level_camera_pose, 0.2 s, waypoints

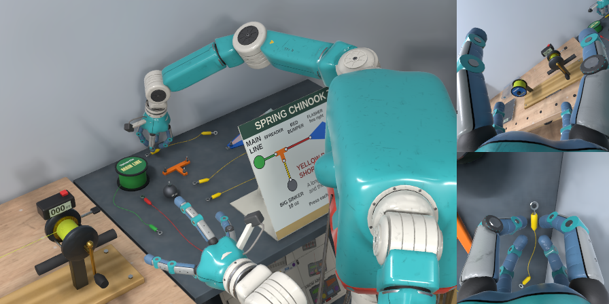R -242 1218 1794, -13 97 18, 14 -16 98, 26, tips 0 -19 123, 19 0 123, 0 20 123, -19 0 123. L -89 827 941, -64 7 76, 76 -5 64, 126, tips 0 73 123, 73 0 123, 0 -73 123, -73 0 123. Base. Camera 1258, -1 57 82, 100 3 0
R439805699487597518514484598026t500500500i500500500m500500500r500500500 L478707485436507576576495564126t500500500i500500500m500500500r500500500 B500500500

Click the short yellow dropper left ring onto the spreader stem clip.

R439808700487597518513484598026t500501500
